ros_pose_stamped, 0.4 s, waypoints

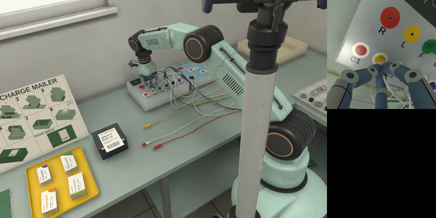R 624 116 117, 2 -14 -99, 5 -99 14, 1, tips 0 -6 147, 9 4 148, -8 5 147. Base. Camera -252 528 785, 67 -36 -65, -52 -85 -6
pose: {position: {x: 0.6241, y: 0.1155, z: 0.1167}, orientation: {x: 0.997, y: 0.026, z: 0.007, w: 0.072}}
gripper: {position: 0.0010}
thumb: {thumb_x: 0.0000, thumb_y: -0.0065, thumb_z: 0.1468}
index: {index_x: 0.0087, index_y: 0.0036, index_z: 0.1476}
middle: {middle_x: -0.0085, middle_y: 0.0045, middle_z: 0.1472}
base: {forward: 0.0000, left: 0.0000, turn_left: 0.000}

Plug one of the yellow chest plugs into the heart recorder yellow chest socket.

pose: {position: {x: 0.6202, y: 0.1159, z: 0.1419}, orientation: {x: 0.998, y: 0.026, z: 0.007, w: 0.058}}
gripper: {position: 0.0232}
thumb: {thumb_x: 0.0000, thumb_y: -0.0194, thumb_z: 0.1467}
index: {index_x: 0.0168, index_y: 0.0096, index_z: 0.1466}
middle: {middle_x: -0.0169, middle_y: 0.0097, middle_z: 0.1465}
base: {forward: 0.0000, left: -0.0001, turn_left: 0.000}
